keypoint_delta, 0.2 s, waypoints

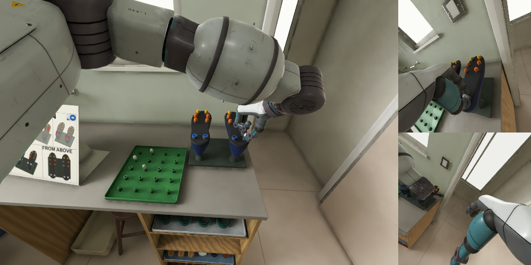R 449 44 202, 0 100 0, 5 0 100, 119, tips 21 -14 152, 30 130 154, 6 130 155. L 170 340 455, -4 100 6, 56 8 -83, 0, tips 22 -43 153, 29 -73 155, 9 -54 86. Base. Head 3 36. Camera 514, 0 59 81, 100 0 0

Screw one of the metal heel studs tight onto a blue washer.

R499500501501500499501500499t500500500i500500500 L497500501499499505511500501t504472489i499527488m500500497 B500500500
